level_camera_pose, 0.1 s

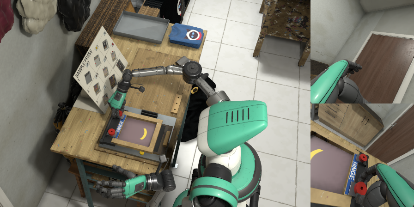R -137 1553 1165, -1 100 2, -51 2 -86, 26, tips 15 25 124, 24 65 125, 6 67 125, -10 43 56, -22 42 51. L -129 1183 607, -92 9 38, 38 44 82, 96, tips 15 12 123, 21 -106 124, 4 -106 125, -13 -107 122, -28 -104 102. Base. Camera 1640, 3 78 62, 100 -4 0
R466888541499600502449502414026t500500500i500500500m500500500r500500500l500500500 L468796402408509538538544582096t500500500i500500500m500500500r500500500l500500500 B500500500

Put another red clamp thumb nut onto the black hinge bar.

R466888541499600502419500442011t504527491i498487496m499487495l501499500
